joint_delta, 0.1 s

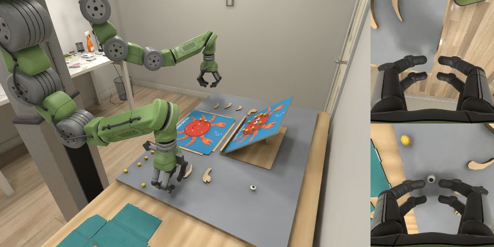R joints 6 -10 32 90 123 144 48, 443 -238 31, 0 0 -100, 37 93 0, 23, tips 18 -19 131, 18 19 130, -18 19 131, -18 -20 131. L joints 31 14 38 53 131 133 88, 513 456 74, 1 0 -100, -98 21 -1, 19, tips 18 17 131, 18 -17 131, -18 -17 130, -18 17 130. Torso joints 750. Base. Camera 606 -741 580, -17 83 -53, 98 16 -6

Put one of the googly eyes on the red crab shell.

R500503490501510488509501t500500500i500500500m500500500r500500500 L500500500500500500500499t500499500i500500500m500500500r500499500 B500500500
